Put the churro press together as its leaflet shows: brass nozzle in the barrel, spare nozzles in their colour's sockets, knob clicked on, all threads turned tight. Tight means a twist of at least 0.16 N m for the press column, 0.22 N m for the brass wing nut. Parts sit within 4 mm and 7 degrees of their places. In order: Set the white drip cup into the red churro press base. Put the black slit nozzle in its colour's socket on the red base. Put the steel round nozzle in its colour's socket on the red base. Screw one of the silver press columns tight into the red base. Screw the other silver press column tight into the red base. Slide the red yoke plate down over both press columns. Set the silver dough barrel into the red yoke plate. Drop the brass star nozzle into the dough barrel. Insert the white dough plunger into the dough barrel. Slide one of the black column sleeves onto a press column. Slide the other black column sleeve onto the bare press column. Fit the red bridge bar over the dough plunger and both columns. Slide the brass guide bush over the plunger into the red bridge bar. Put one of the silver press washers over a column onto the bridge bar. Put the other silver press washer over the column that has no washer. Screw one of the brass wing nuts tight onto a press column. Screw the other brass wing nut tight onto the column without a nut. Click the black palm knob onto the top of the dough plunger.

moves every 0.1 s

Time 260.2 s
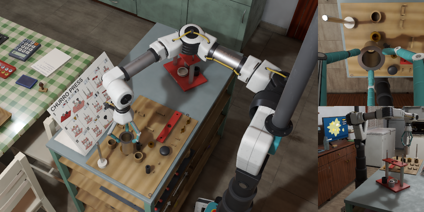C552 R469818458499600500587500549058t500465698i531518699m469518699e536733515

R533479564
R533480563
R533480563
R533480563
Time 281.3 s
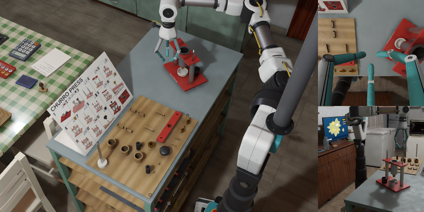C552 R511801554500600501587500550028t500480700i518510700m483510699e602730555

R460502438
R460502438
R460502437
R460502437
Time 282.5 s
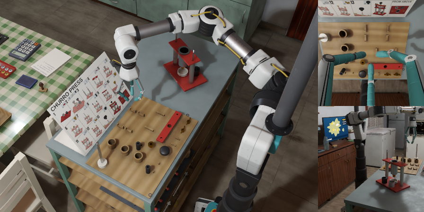C552 R470804496500600500587500550028t500480700i518510700m483510699e554728533

R460502438
R460502438e455503450
R460502438
R460502437
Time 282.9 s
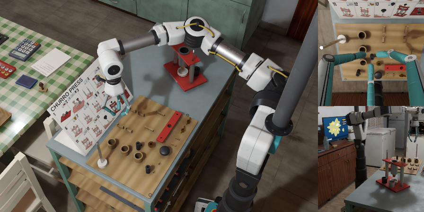C552 R457805476500600500587500550028t500480700i518510700m483510699e539728517

R460502437
R460502438500500500500
R462504440
R465507445
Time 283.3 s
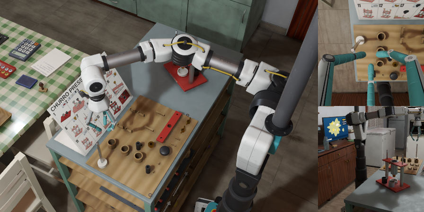C552 R444806456501600500587499549028t500480700i518510700m483510699e526732495

R474515458
R484521472
R493518487
hold
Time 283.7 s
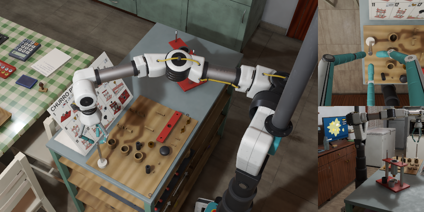C552 R438812447501600500587499550028t500480700i518510700m483510699e521737481

hold
hold
hold
R501499499
R501500499
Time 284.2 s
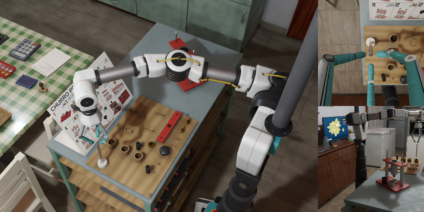C552 R438812448500600500587500550028t500480700i518510700m483510699e521738481

R500505499
R499512499
R499519499
R499523499
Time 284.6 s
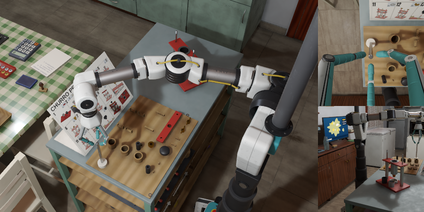C552 R437816448500600500587500550028t500480700i518510700m483510699e521740480

R500522499
R500517499
R501511498
hold
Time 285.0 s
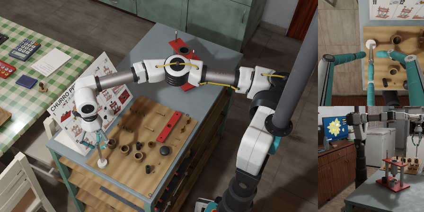C552 R437822448500600500587500550028t500480700i518510700m483510699e520743480

hold
R501499499t500503500i497499500m502499500
Rt500505500i495498500m504498500
Rt500505500i495498500m504498500
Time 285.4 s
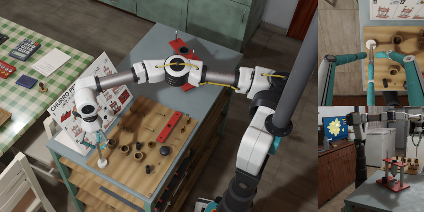C552 R437822447500600500587500550020t500484700i515509700m486508699e520744480

Rt500505500i495497500m504497500
Rt500505500i495497500m504497500
Rt500505500i495497500m504498500
Rt500505500i495497500m504498500
